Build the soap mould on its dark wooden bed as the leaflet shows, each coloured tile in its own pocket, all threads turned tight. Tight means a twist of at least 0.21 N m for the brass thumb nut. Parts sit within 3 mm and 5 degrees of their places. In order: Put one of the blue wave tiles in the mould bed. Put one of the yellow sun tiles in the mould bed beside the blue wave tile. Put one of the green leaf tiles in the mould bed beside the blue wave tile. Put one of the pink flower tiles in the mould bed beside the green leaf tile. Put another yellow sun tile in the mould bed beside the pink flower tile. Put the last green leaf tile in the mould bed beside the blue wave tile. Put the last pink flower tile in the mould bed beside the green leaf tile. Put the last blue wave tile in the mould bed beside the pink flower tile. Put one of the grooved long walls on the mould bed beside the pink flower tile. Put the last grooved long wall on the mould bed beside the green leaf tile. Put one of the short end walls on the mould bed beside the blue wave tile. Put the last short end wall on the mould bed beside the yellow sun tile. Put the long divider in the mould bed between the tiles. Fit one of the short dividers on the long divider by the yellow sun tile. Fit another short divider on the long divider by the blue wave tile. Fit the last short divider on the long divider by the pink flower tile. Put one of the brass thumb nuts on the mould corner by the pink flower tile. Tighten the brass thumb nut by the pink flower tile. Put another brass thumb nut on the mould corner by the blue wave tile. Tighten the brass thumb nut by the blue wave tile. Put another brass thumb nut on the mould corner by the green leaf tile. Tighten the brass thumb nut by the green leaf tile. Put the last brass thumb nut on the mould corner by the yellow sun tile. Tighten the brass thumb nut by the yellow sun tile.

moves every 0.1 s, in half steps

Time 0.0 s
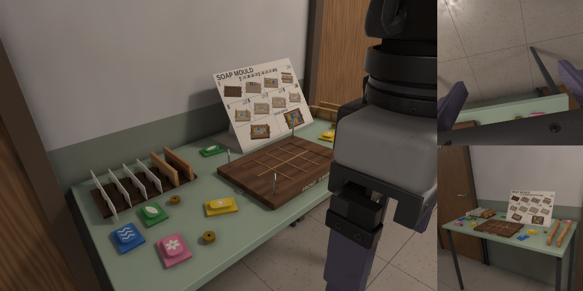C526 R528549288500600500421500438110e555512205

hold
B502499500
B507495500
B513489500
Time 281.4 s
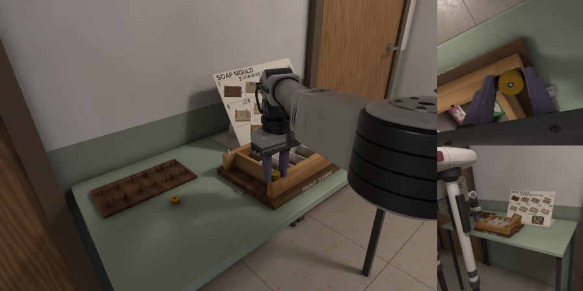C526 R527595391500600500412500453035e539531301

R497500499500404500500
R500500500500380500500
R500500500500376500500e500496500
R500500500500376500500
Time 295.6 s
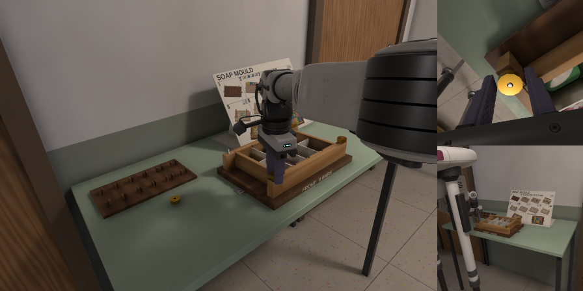C526 R527596391500600500470500595035e539520303

R500500500500472500500
R500500500500490500500
hold
hold
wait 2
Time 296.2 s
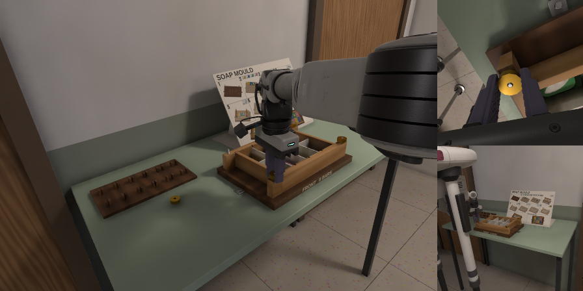C526 R527596391501600500458500591025e539519303

R500500500500522500500
R500500500500548500500
R500500500500580500500
R500500500500604500500e498520496
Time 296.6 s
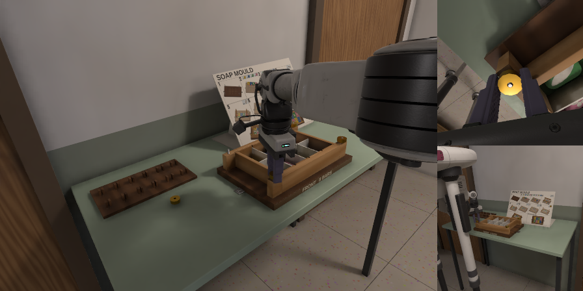C526 R527596391501600500489500599025e539520303

R500500500500618500500
R500502500500622500500
R500502500500622500500
R500502500500620500500
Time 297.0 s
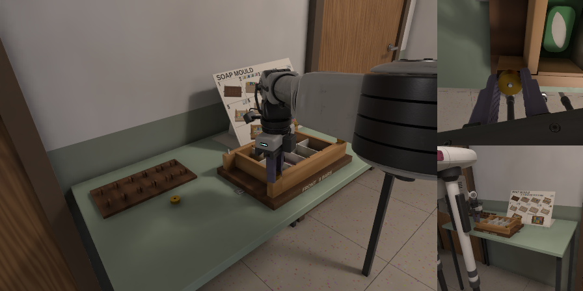C526 R527596391501600500569500572025e539523303

R500502500502620499500
R500502500502622499500
R500502500502622499500
R500502500500620500500
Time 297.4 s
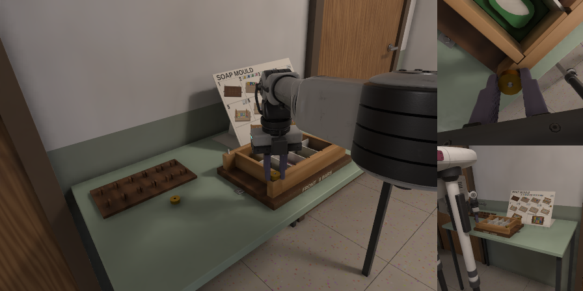C526 R527596391501600500600499493025e539525302

R500502500500620500500e499516498
R500502500500616500500
R500502500500590500500
R500502500500560500500
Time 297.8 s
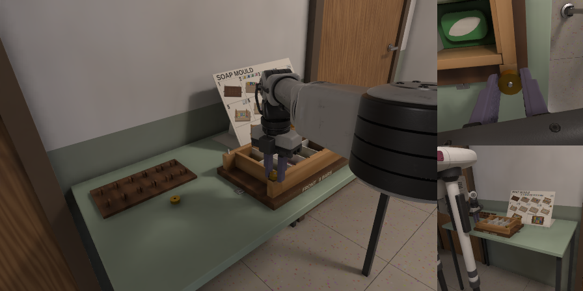C526 R527596391500600500566500425025e539528302

R500502500500544500500
R500502500500540500500
R500502500500540500500
R500502500500540500500
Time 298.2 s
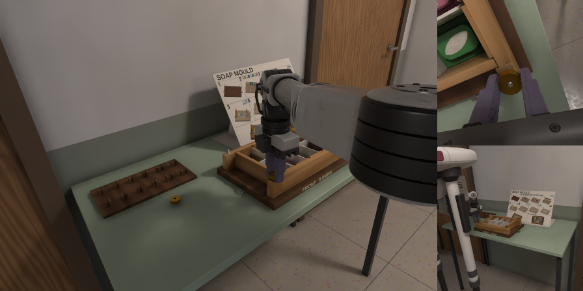C526 R527596391500600500540500408025e539528302

R500502500500540500500
R500502500500540500500
R500502500500542500500
R500502500500540500500
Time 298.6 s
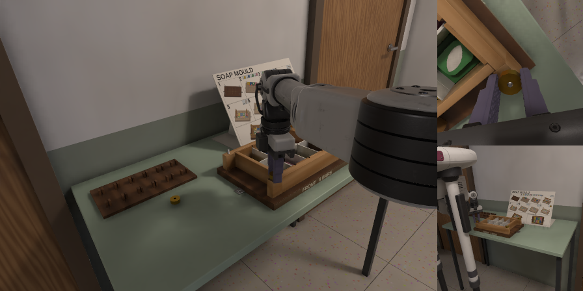C526 R527596391500600500512500401025e539529302

R500502500500530500500
R500502500500520500500
R500502500500516500500
R500500500500496500500
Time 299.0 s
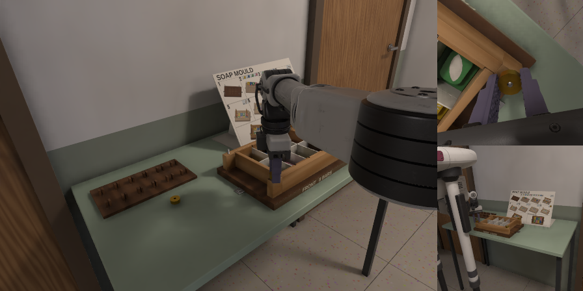C526 R527596391500600500496500400025e539529302

R500500500500492500500
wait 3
R500500500500498500513
hold
hold
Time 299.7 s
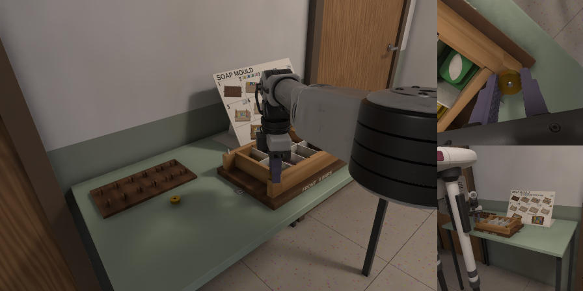C526 R527596391500600500499500400025e539529302

hold
hold
hold
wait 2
R500486500
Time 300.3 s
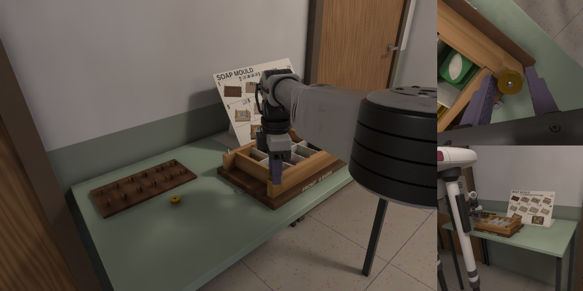C526 R527596391500600500500500400038e539529302

R497470499500498500500
R479462500500480500500
R458464502500458500506
R431476504500434500500
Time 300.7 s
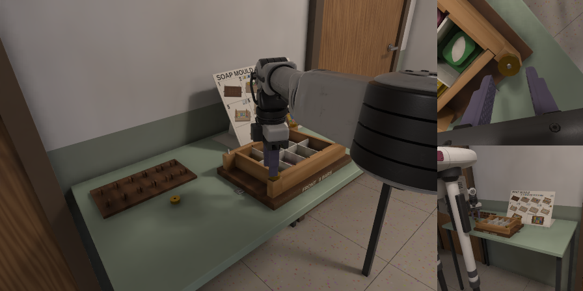C526 R523589391500600500515500401038e539525302

R412486505500416500500
R400496505502404499500
R394498506500398500500
R393500504500396500500
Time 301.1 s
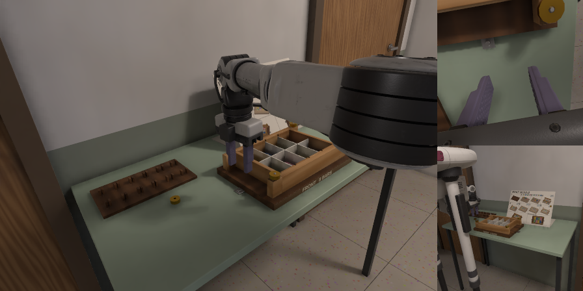C526 R503587392501600500573499432044e535522308

R391500505500396500500
R393500504500396500500
R394500506500396500500
R397508504500400500500
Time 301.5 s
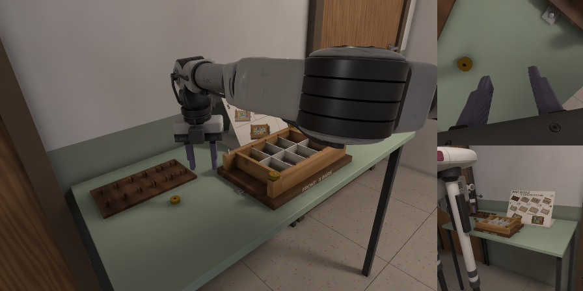C526 R480587393502600500600498501044e529522318

R403518505498408501500
R421542505498424501500
R441566505499444503500
R464576501501466502500
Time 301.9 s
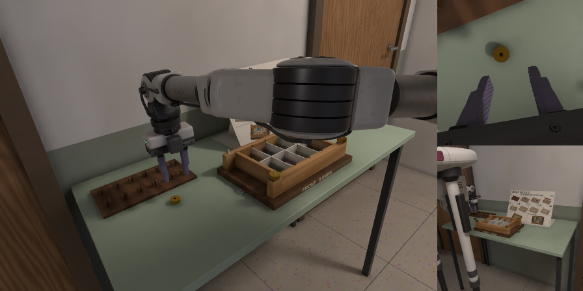C526 R463595394501600500584499554044e523526328

R482572501501484502500
R493556499
R498536501
R500516500
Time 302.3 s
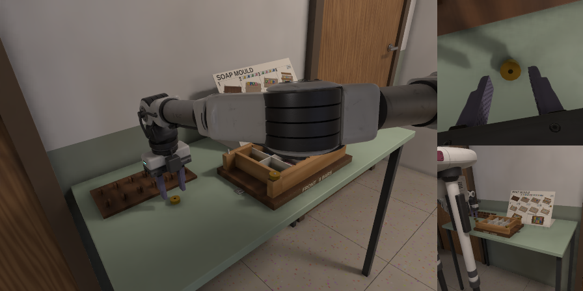C526 R461607394501600501580499560044e522532330

R500504500500500500500
R500500500
hold
R500502500
R500512500
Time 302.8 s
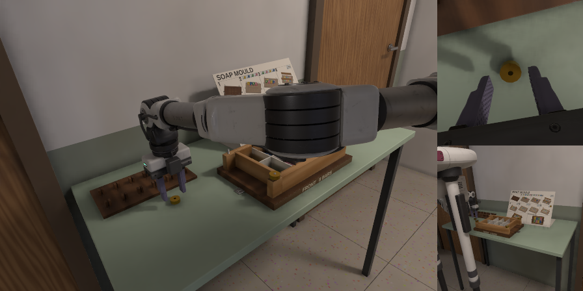C526 R461607394501600501580499560044e522533330

R500524500
R501528502
R501524502
R502514499
